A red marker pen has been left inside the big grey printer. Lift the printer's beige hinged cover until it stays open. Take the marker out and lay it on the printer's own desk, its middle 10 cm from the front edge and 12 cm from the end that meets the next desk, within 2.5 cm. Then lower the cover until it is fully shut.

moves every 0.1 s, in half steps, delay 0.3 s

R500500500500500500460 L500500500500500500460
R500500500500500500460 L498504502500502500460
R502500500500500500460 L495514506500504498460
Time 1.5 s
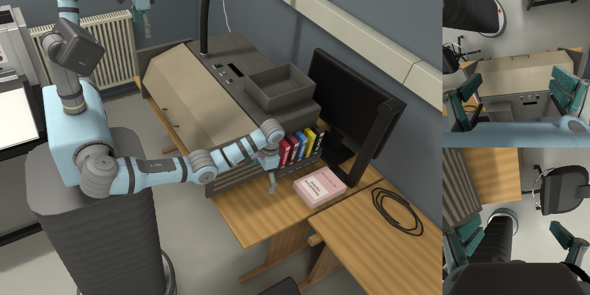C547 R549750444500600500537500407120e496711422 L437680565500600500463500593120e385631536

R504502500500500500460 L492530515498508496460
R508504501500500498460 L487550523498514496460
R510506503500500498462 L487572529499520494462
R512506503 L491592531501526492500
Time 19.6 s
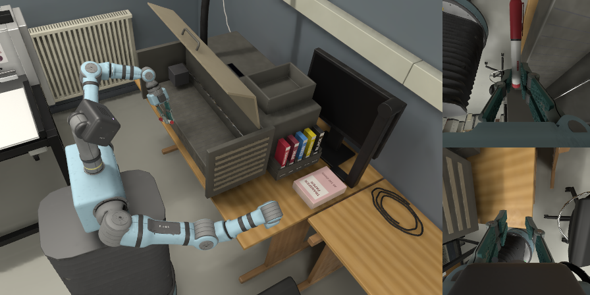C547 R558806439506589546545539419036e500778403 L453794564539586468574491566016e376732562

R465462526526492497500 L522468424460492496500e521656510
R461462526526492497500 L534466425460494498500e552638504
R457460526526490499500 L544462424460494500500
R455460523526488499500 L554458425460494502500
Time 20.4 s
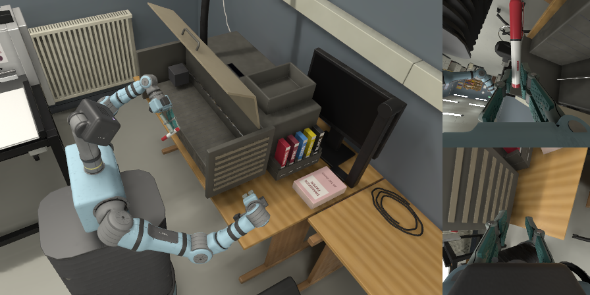C547 R544791451503566575555562444036e496789396 L464779533549558435565526572016e384779564

R446450520528490501500 L568442429467498509500
R446448520528490501500 L570442431467498511500
R446450518528490501500 L570444431469498511500
R446448518528490501500 L572446431471498511500
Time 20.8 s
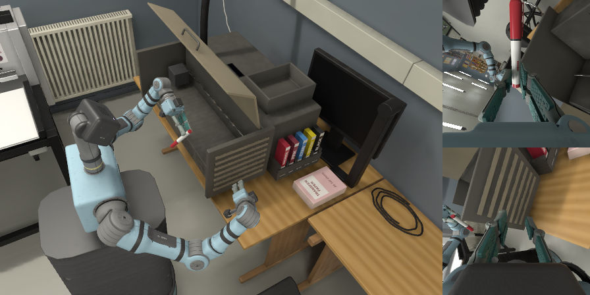C547 R533781455499551586559570459036e494794392 L478768518546544423561547563016e413790556

R446450516528490501500 L572450433473496509500
R446448518528490501500 L576454434473496511500
R444448516528490501500 L579460436475494509500
R448452515526490501500 L576470444479492508500
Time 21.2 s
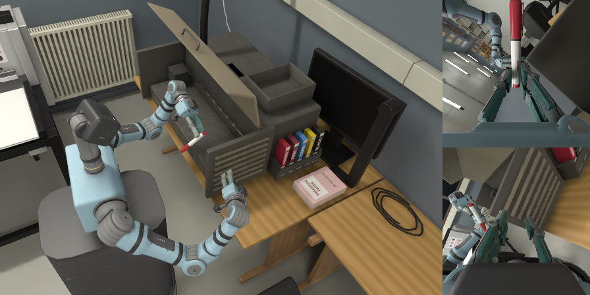C547 R522771459494534594561576476036e491797390 L493757504542531415557565551016e436790543

R455460511522490500500 L569480453483490506500
R465470508516492500500 L554488466487490505500
R475480507512496499500 L536494480492492503500
R485488504 L519498492
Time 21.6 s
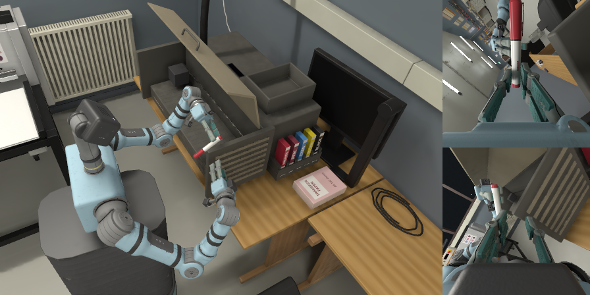C547 R511761462488517598561579493036e489800389 L508749490542520411551576541016e450786528

R494494501504498500500
hold
hold
hold
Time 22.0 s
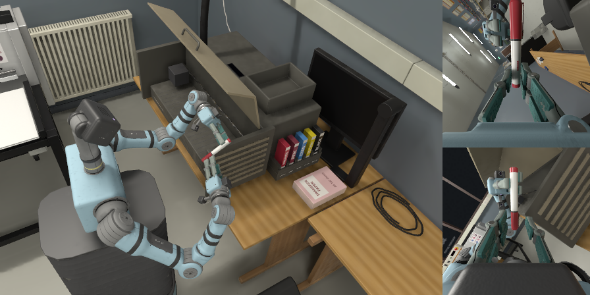C547 R506757464486511598562579500036e488802389 L515747485545516412548579539016e453784522

hold
R499500506
R499502514
R495502526
R494502536500502498500 L500500500
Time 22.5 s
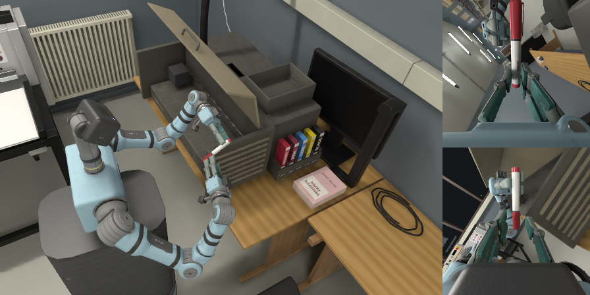C547 R506757464485510598562579501036e488802389 L515748486545516412548579539016e453784522

R494502540
R494504538
R495502528
R496502518
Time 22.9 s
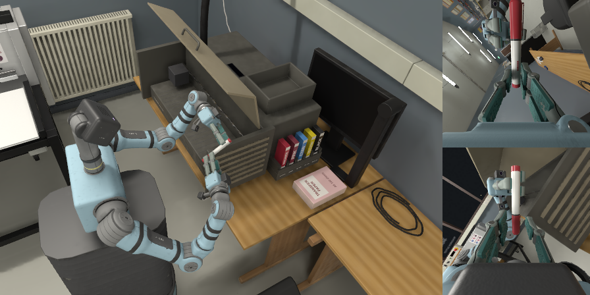C547 R506757469486510599562578501036e487803395 L515748486545516412547579539016e453784522

hold
R500500502502500500500
hold
hold
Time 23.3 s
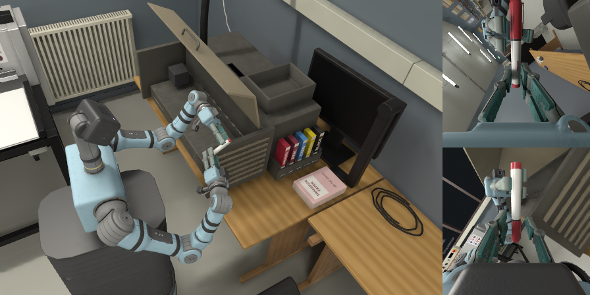C547 R505758475486510599562578501036e486804403 L515748486545516412548579539016e453784521

R498500500500500500464
hold
hold
hold
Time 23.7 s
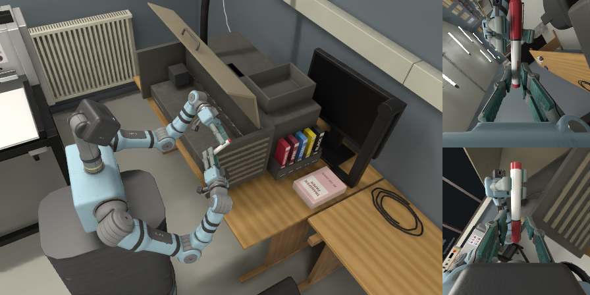C547 R505758475486509599562578502036e486804404 L515748486545516412548579539016e453784522

hold
hold
L500500500500500500514
hold
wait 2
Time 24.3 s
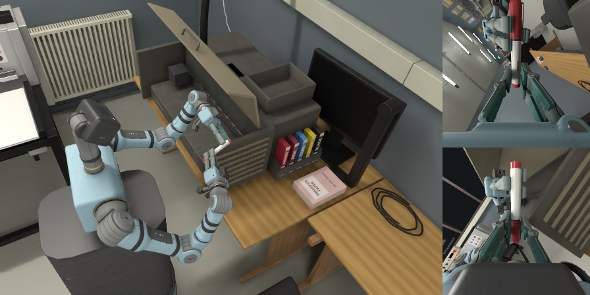C547 R505758475486509599562578502019e486805404 L515748486545516412547579539016e453784522

R502504496498500500500 L495500506
R509508493496502498500 L491500513502500500500
R517520490490502497500 L481504528504500498500
R527534489484504496500 L467506545508502497500
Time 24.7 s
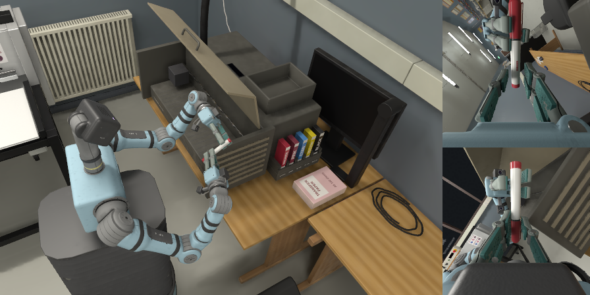C547 R505758475486509599562578502019e486805404 L515748486545516412547579539030e453784522

R535550492478504496500 L451516561515502496500
R542564499472504495500 L438528570521504494500
R548572503466506494500 L428538575527504491500
R548574503466508494500 L423542576531504489500
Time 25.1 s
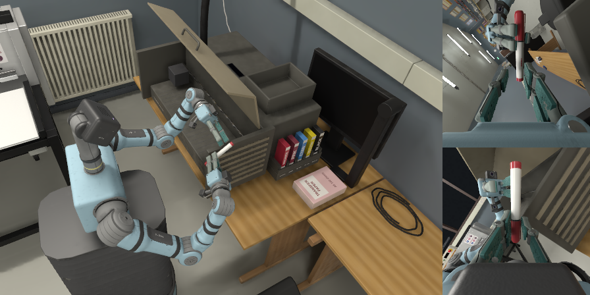C547 R508762473488515598564577496019e486804401 L511748491545519413548577542030e451785527

R546574503467508492500 L424544574533504491500
R544574501467506492500 L424546574533504491500
R544572499464506494500 L422546574535504492500
R542570499464508494500 L422544574537504492500
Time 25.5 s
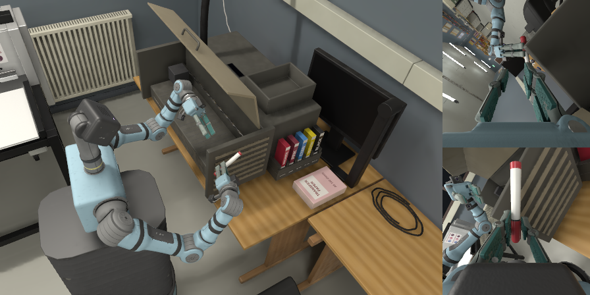C547 R519778473492537592566572477019e487802405 L496756508546533418554563556030e436787544

R540570498464506494500 L420542574539506492500
R539568496466506494500 L420542574539506494500
R535564494466506494500 L420538574539506496500
R533562493467506492500 L420536574538506498500
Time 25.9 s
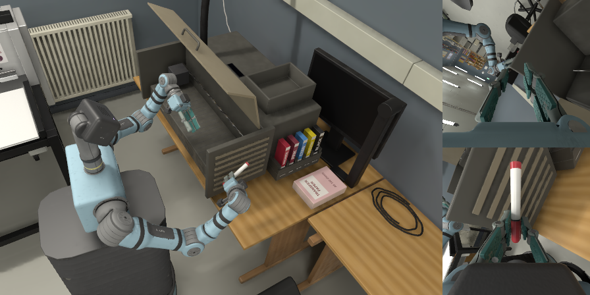C547 R527792473495556583567563461019e488800409 L482764522548547426557547567030e422787554

R533562491465506492500 L420532574540506500500
R529560491464506494500 L424526570540506502500
R527556491466506494500 L430520567540506504500
R525554489466504494500 L436514568540506506500
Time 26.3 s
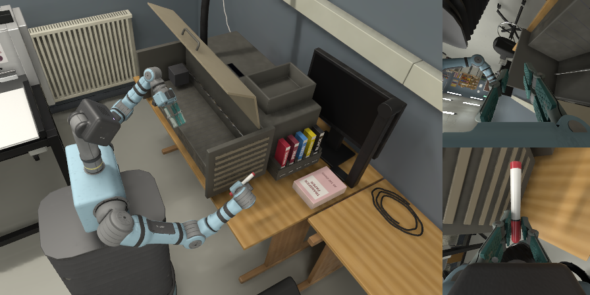C547 R535806472499573568568550446019e489797415 L466772537549563440561525575030e398780564

R522550486467504492500 L445508564539506508500e409374486
R520550484467504492500 L455504566539508510500e432378479
R518550484467504492500 L463498564539508510500e466392480
R518548484467502492500 L475494564539508512500e483402474
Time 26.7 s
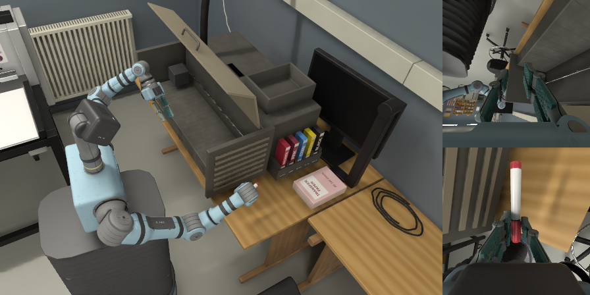C547 R540818470503587549567535435019e489794421 L452776552546578457564504577030e376764566

R516556486467502492500 L483494565539510512500
R514562483469502493500 L489490565537510514500
R509566487477502493500 L495488564535510514500
R505562492487500495500 L499484566537510516500
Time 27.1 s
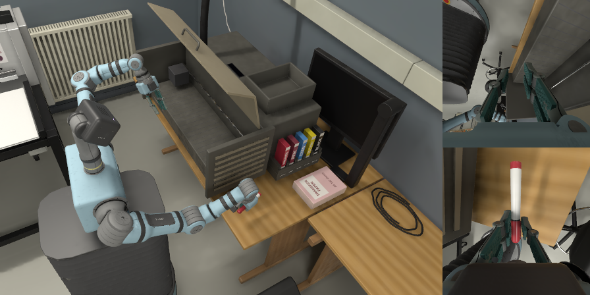C547 R544829467506596527567516428019e488791426 L444777565538590478568489572030e366741562

R502552498494500497500 L505482567537510516500
R502538498498500498500 L511482568535510516500
R502526500 L513482564533510516500
R500516500 L514484554527508513500
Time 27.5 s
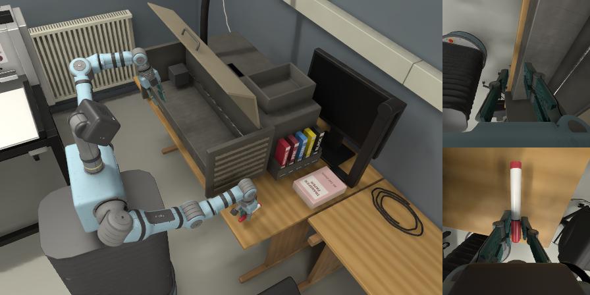C547 R546843464510599510567501426019e487789430 L443774581526597501577479560030e374719555

R498510500 L512486539521506510500
L507490525513504505500
R500504500 L502494514508502503500
L501498506504500500500
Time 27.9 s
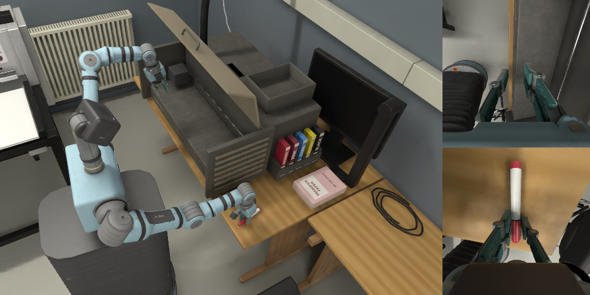C547 R546848464510599509567500426019e487789430 L445771592517597518583477551030e383712552

hold
hold
hold
R500500500
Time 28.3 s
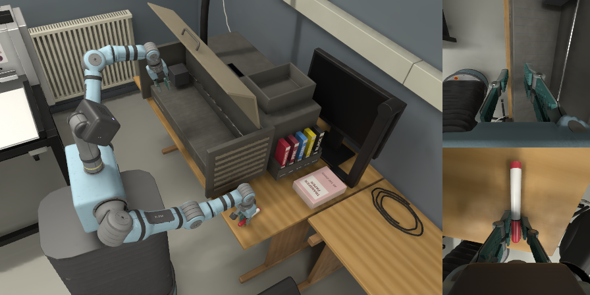C547 R546849464510599509567500426019e487789430 L446770595514596524585476547030e387710551

hold
L500500500
hold
R500500500500500500517
hold
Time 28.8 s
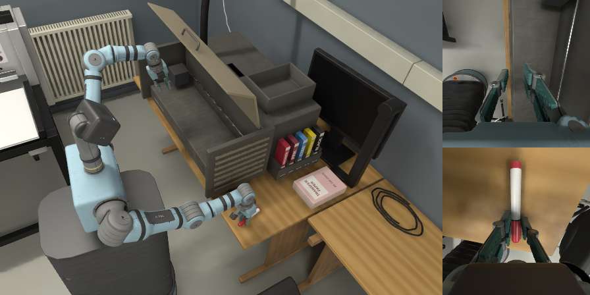C547 R546849464510599509567500426019e487789430 L446770595514596524585476547030e386710551

hold
hold
hold
hold
hold
